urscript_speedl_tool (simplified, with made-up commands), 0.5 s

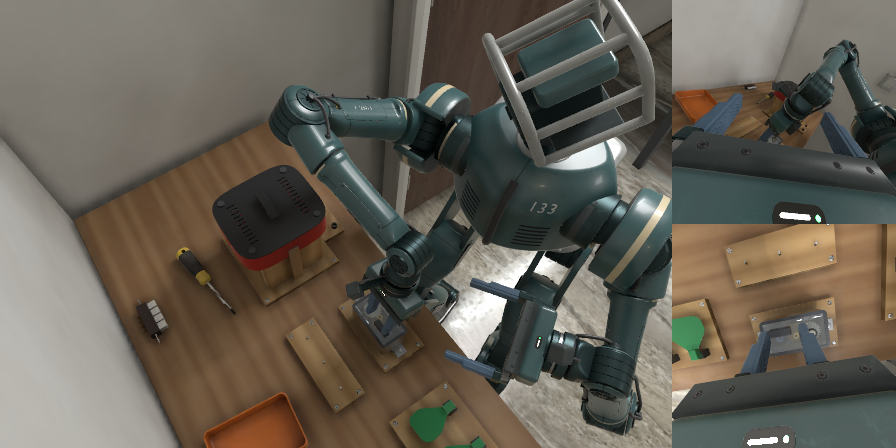R 46 986 387, -22 97 -15, -57 0 82, 40. L 169 796 307, -90 7 42, 41 -17 90, 110. Base. Camera 1090, -3 85 52, 100 4 0

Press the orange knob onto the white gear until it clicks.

right: speedl(in_tool([0.054, 0.165, -0.136, 0.02, 0.02, -0.07]), a=5)
right: rq_move(162)
left: speedl(in_tool([0.000, 0.000, 0.000, 0.00, 0.00, 0.00]), a=5)
left: rq_move(0)
set_base([0.000, 0.000, 0.000])
